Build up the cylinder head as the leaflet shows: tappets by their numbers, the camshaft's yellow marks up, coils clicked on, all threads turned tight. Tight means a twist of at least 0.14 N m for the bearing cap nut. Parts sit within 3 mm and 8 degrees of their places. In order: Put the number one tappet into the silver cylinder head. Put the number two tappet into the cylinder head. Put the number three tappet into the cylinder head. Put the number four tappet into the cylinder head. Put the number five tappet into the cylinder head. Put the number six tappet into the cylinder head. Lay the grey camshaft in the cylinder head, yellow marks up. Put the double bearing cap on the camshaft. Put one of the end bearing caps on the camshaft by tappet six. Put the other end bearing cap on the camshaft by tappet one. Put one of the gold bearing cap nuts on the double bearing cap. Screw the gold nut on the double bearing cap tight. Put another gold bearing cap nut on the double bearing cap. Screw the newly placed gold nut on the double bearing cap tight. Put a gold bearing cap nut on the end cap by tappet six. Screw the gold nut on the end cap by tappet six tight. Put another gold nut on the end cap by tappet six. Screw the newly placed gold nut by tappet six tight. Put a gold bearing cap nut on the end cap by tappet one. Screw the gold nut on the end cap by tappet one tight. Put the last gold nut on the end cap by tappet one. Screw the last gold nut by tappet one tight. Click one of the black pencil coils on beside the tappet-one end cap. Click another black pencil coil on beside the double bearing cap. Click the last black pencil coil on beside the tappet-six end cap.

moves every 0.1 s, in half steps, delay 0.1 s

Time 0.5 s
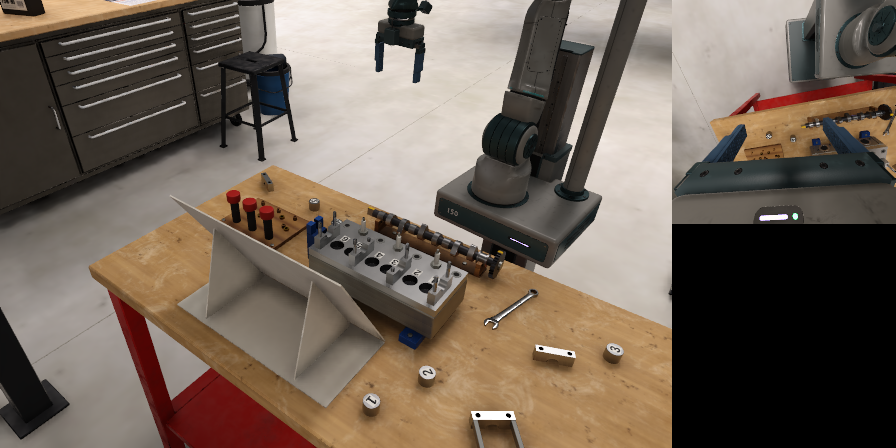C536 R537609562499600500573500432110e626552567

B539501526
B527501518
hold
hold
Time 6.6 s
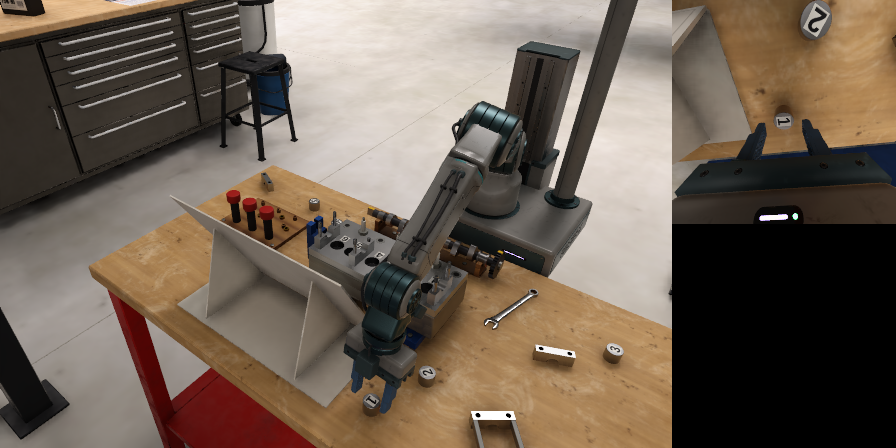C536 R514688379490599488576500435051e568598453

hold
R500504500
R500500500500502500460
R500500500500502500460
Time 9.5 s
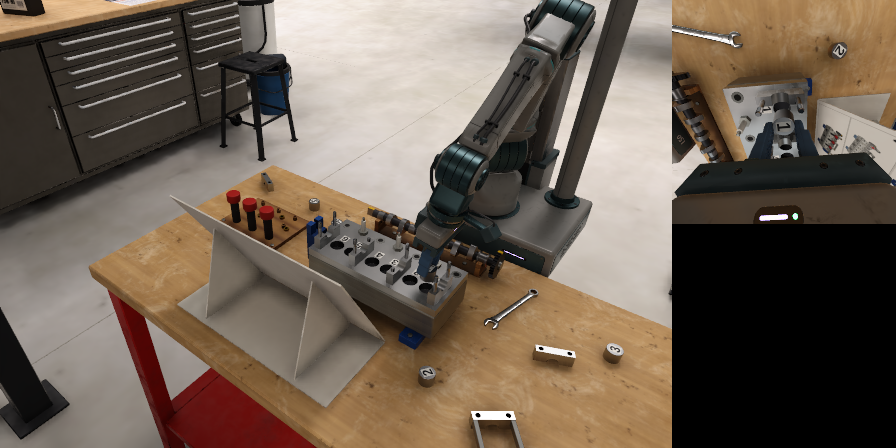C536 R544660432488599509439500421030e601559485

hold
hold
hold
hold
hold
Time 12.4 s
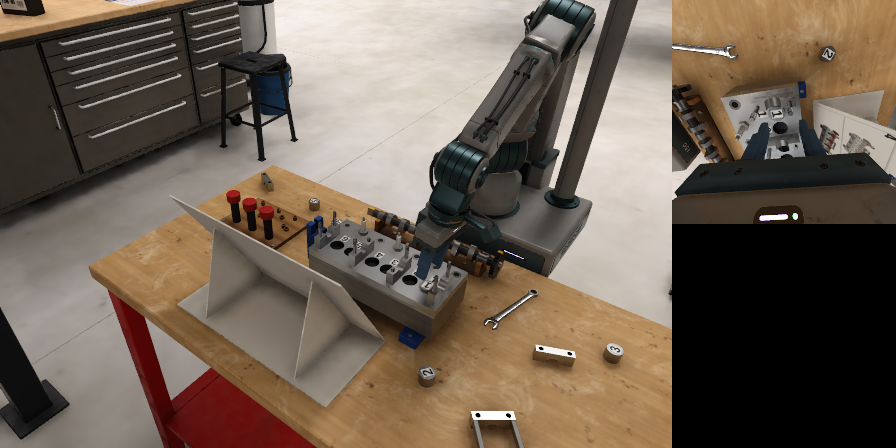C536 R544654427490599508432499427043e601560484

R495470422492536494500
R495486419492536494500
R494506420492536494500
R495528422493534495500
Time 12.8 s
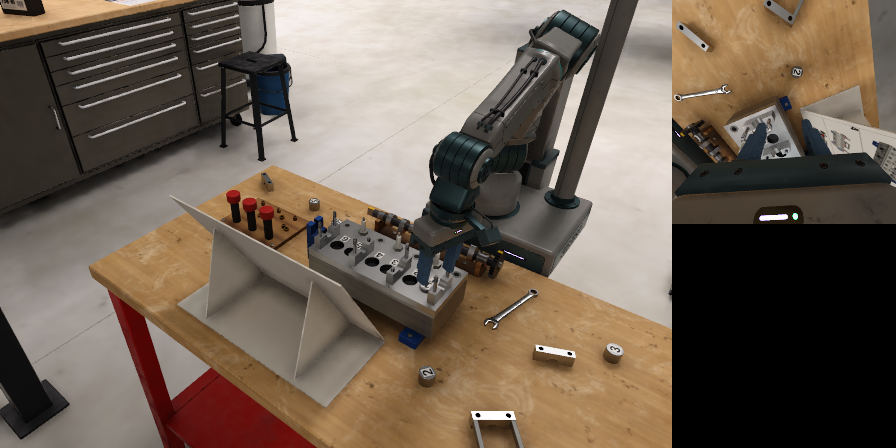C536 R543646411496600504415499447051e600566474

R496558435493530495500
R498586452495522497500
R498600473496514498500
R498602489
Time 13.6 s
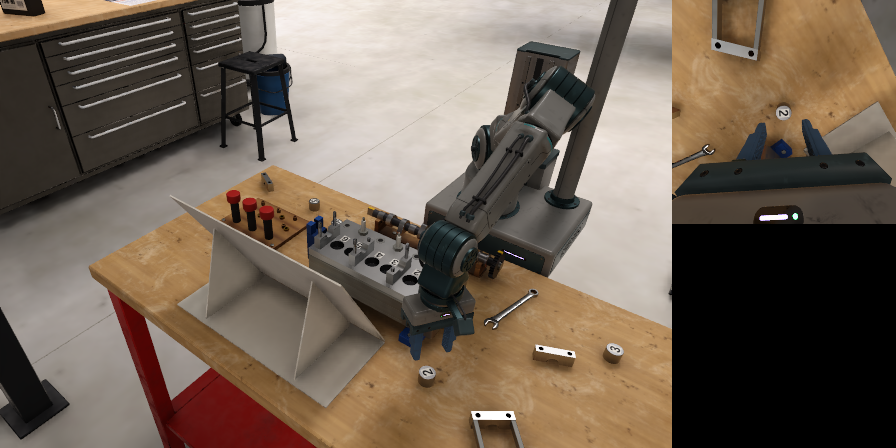C536 R542676395501600500405501470051e595584455

R500516503
hold
R500500500
hold
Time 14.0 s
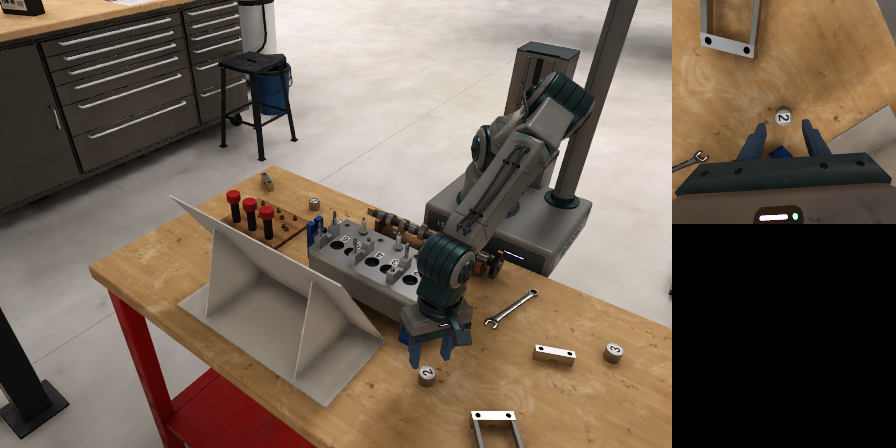C536 R542682395501600500405501470051e595586454

hold
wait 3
R500516500
R500530500
R500538500
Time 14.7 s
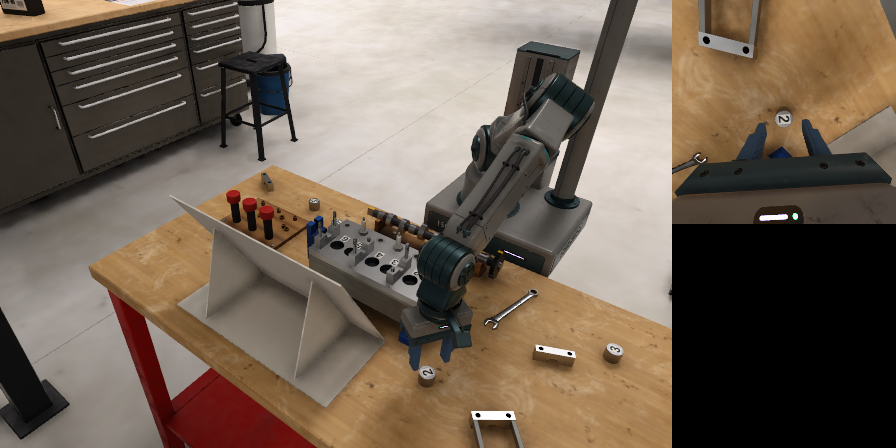C536 R542684395501600500405501470051e595586454

R500534500
R501528502
R498520501
R498510501
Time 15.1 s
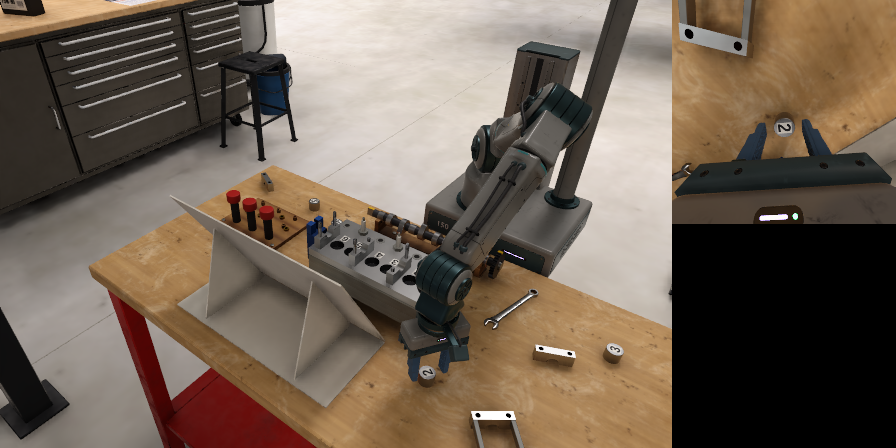C536 R542691395501600500405501470051e594589451

R500504500
hold
R500500500500500500460
R498500501500500500460
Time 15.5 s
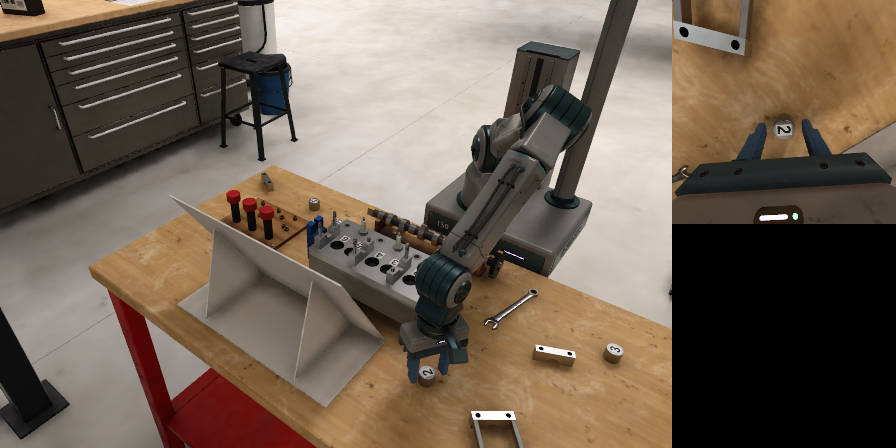C536 R542692395501600500405501470051e594590451

R498500501500500500460
R500500500500500500490
R500500500500500500490
R500500500500500500490
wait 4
R500474500
R501446502
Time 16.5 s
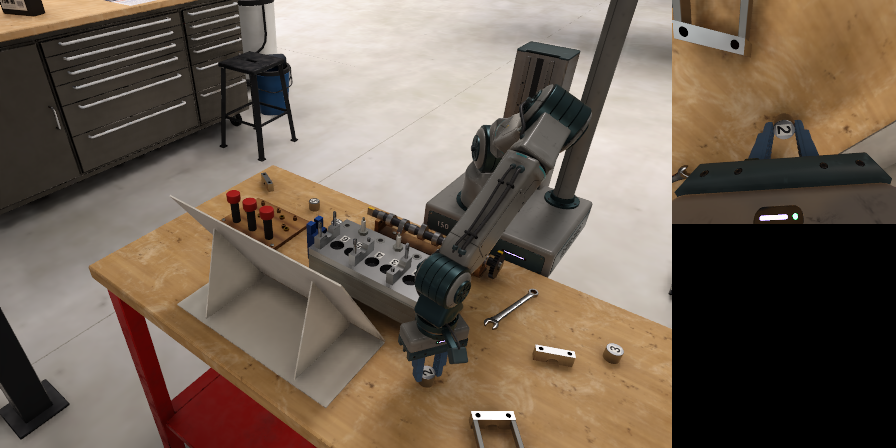C536 R542692395501600500405501470030e594590451

R503420503e517468522
R502406506
R512398514500496500500
R519400528500492500500
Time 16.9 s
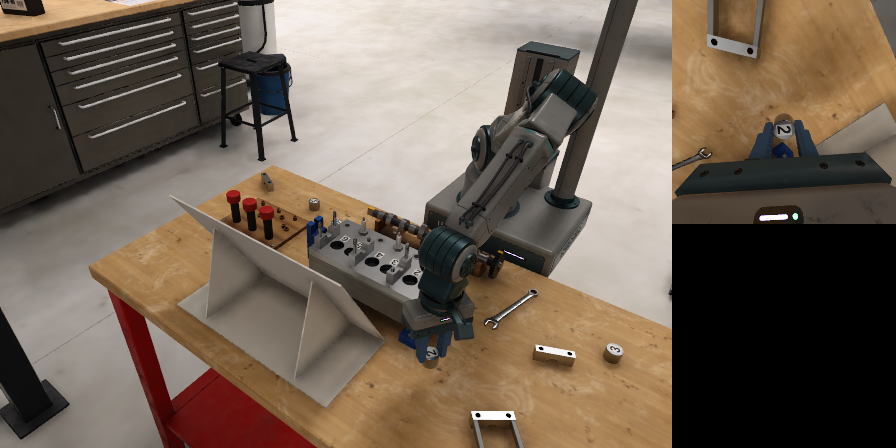C536 R542676395501600499405500469030e597583456

R533410543500486500500
R542422557502482499500
R549434568502478499500
R547444578501474502500
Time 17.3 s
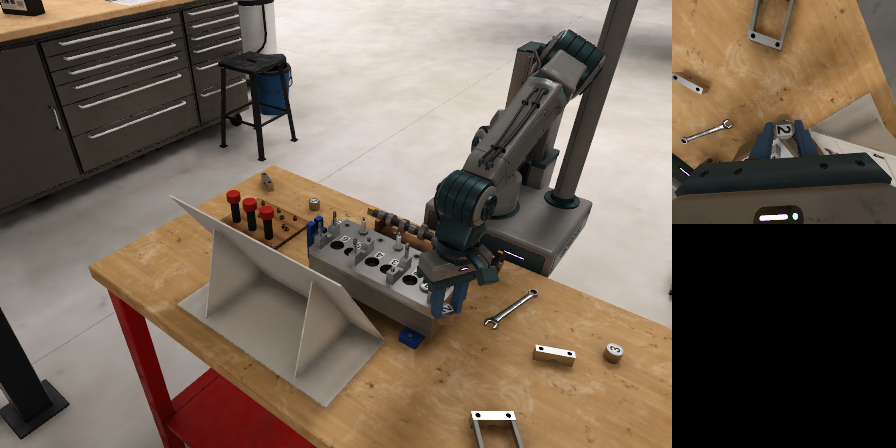C536 R549657404501600499408500460030e602570469

R531452587501470502500
R508458588502466499500
R470470582502464499500
R441486573502464499500
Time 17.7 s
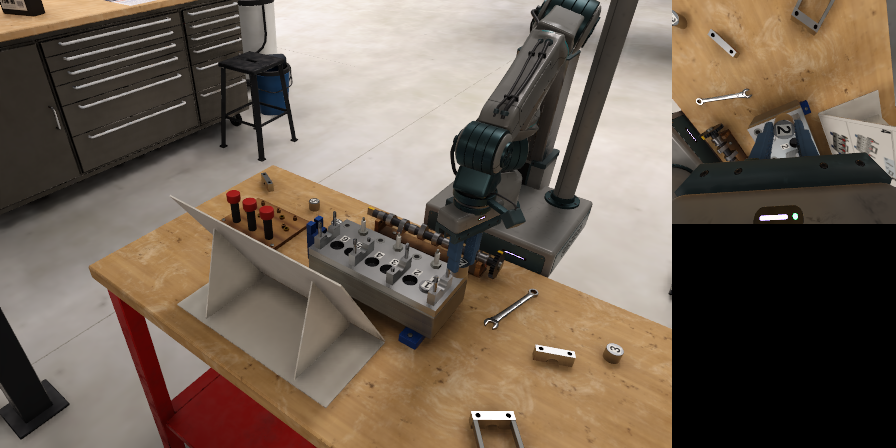C536 R555646422500600499419499441030e604557490

R428514558503468500500
R428542545503474500500
R447564528500482500500
R469576516500490500500
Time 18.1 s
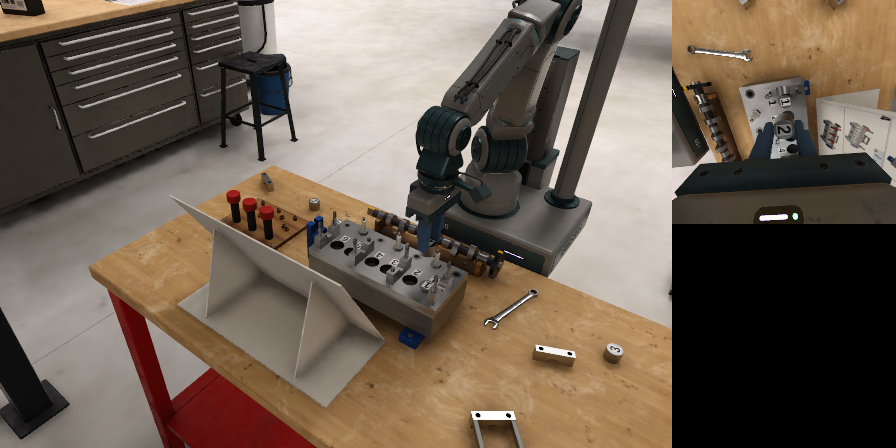C536 R541648435501600500436501424030e597555494

R485566508
R496550501
R498526501498500501500
R501508502
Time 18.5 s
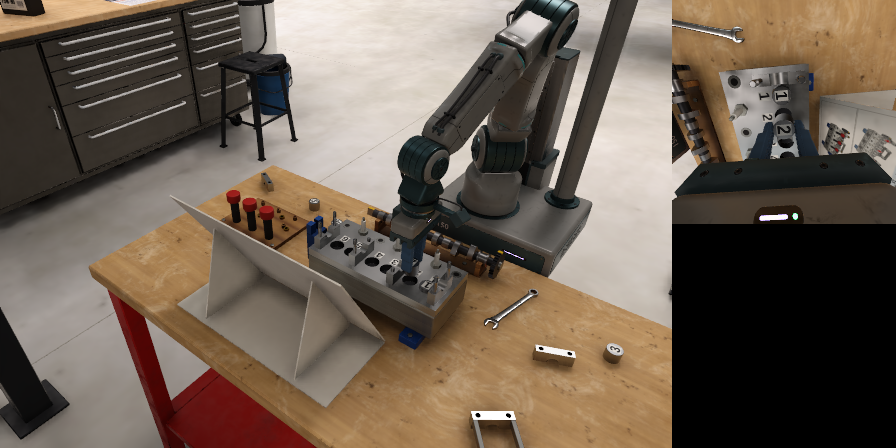C536 R537662437501600500439501421030e594559487

hold
hold
hold
hold
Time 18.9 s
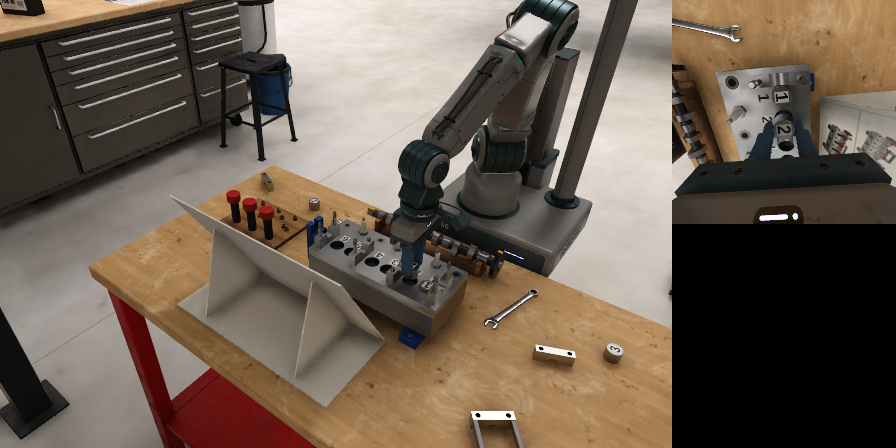C536 R537663437500600500439500421030e594559487

hold
R500508500
R500516500
R500518500
R500516500
R500516500
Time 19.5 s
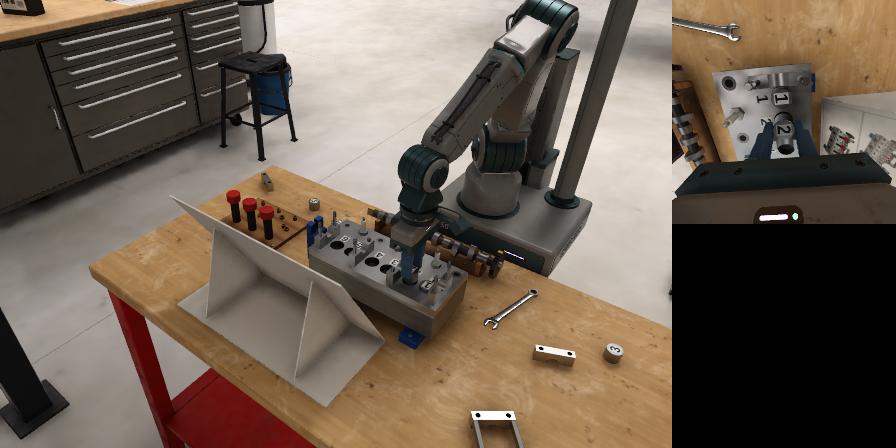C536 R537666437500600500439500421030e594560485

R500518500
R500518500e502508485
R500516500
R500510500
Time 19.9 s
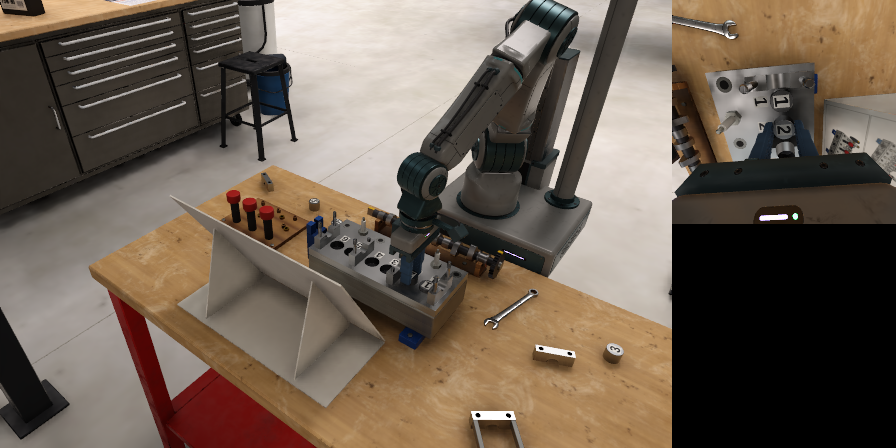C536 R537670437501600500439500421030e594561483

hold
hold
R500500500500498500513
hold
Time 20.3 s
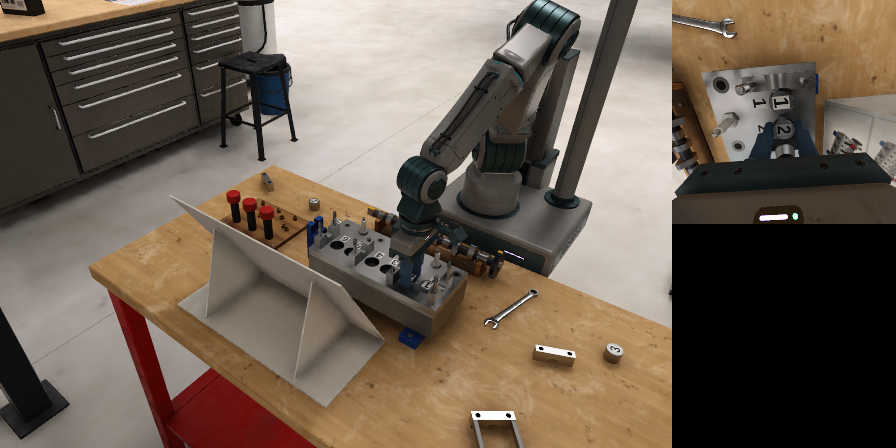C536 R537671437500600500439500421030e594561482

hold
hold
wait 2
R500474500
R503446500
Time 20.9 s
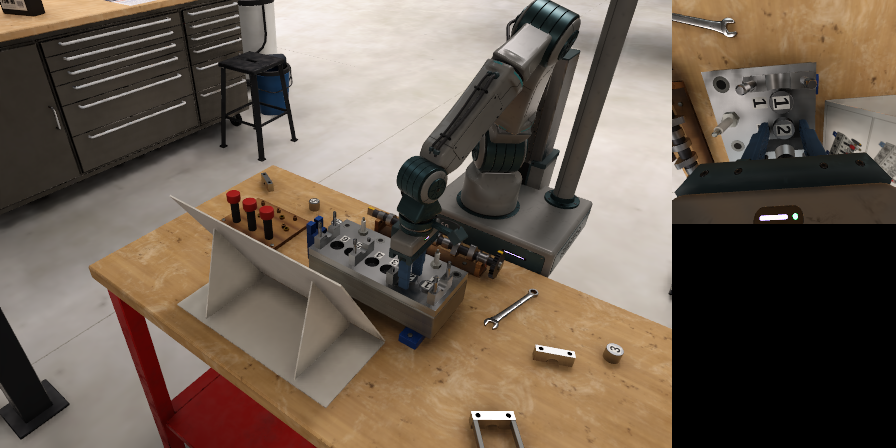C536 R537671437500600500440500420043e593561482

R509420498500496500500
R522408494500490500500
R548416485500476500500
R575436480502462499508
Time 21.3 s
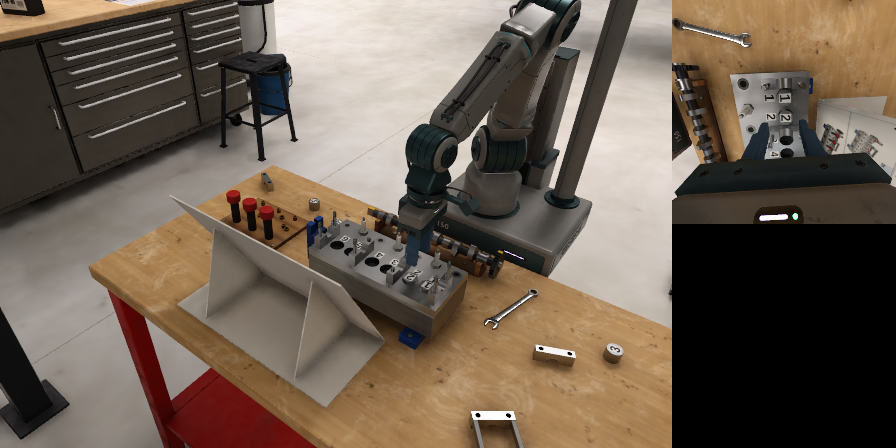C536 R540655437500600499443500418043e596556491

R594470471502454499500
R603500469500450500500
R606518469500448500500
R604526470500448500500
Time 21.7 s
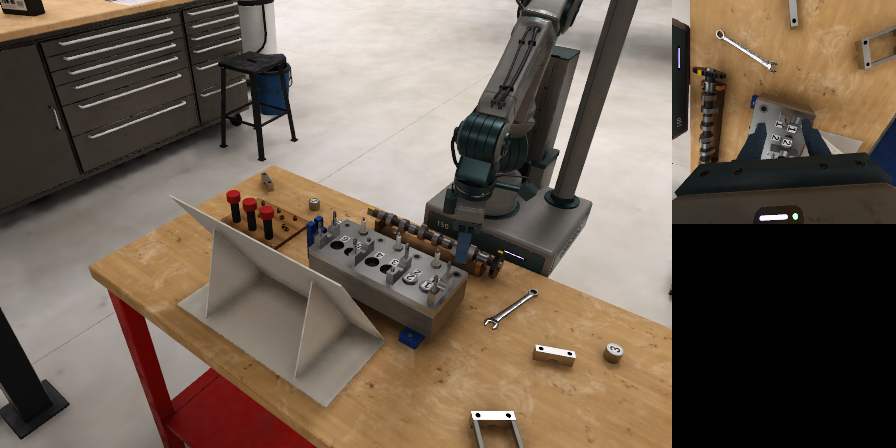C536 R562648430500600500477500403051e601553500

R604530470499448498500
R604530470499448498500
R604530470500450500500
R604530470500450500500
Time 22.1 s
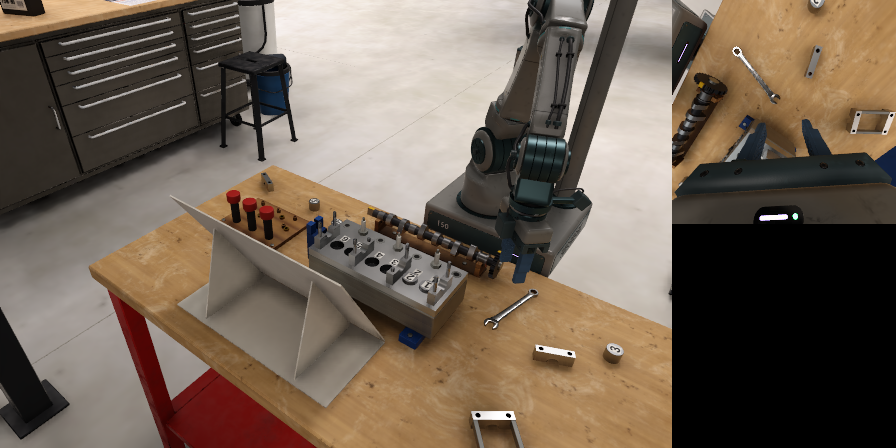C536 R584654424500600499516499401051e605553499

R604530467500448500500
R603530469502448499500
R604530470500448497500e536518468
R604530470499450498500
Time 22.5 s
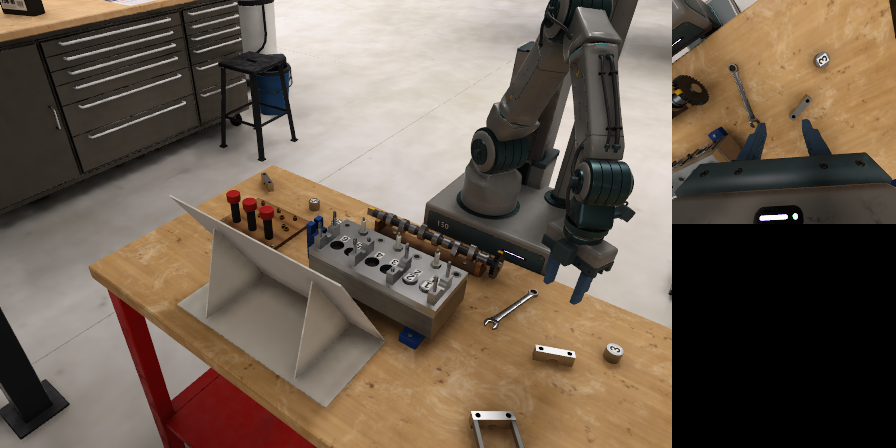C536 R607661417500600500553500415051e611556492

R603534471499450498500
R597540471500452500500
R578552477500460500500
R555564484499472498500
